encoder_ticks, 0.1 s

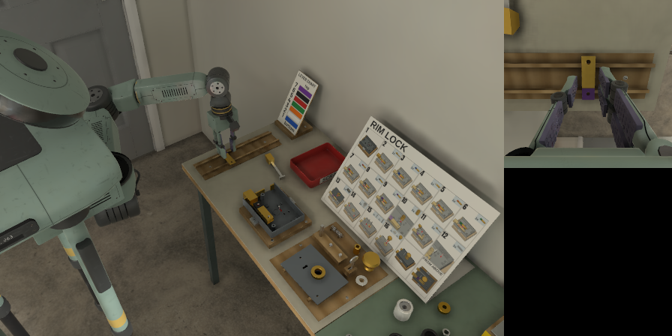R joints -74 93 80 112 77 95 57, 654 109 54, -2 -12 -99, -99 11 1, 30. Torso joints 547. Base. Camera 21 -814 1106, 43 55 -72, 77 -63 -1
1210,3111,2957,3320,2922,3124,2692,30,547,0,0,2048

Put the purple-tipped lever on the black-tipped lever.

1209,3108,2964,3324,2930,3118,2690,30,547,0,0,2048
